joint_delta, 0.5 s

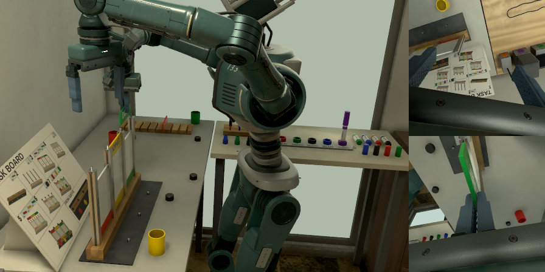R joints 109 22 -99 94 -74 99 -5, 439 -91 322, -5 -18 -98, 96 -27 0, 4. L joints 142 40 -132 67 -54 101 151, 496 354 489, 0 0 -100, 70 71 0, 110. Torso joints 485. Base. Camera 449 1257 763, -19 -91 -37, -98 19 3

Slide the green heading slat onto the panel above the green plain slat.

R489500492509487487510496 B500500500
